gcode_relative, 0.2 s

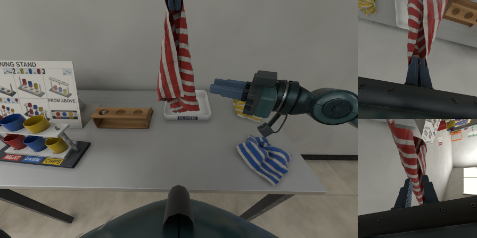R 412 -95 310, 48 87 -8, -87 48 0, 22. L 472 8 467, 64 0 -76, 0 100 0, 2. Base. Head 0 43. Camera 112 0 478, 73 0 -68, 0 -100 0

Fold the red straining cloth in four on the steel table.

T1 G91 G1 X-1.4 Y6.4 Z7.2 A0.6 B-0.1 C-0.3 S22.4
T2 G91 G1 X0.0 Y0.0 Z0.0 A0.0 B0.0 C0.0 S0.0
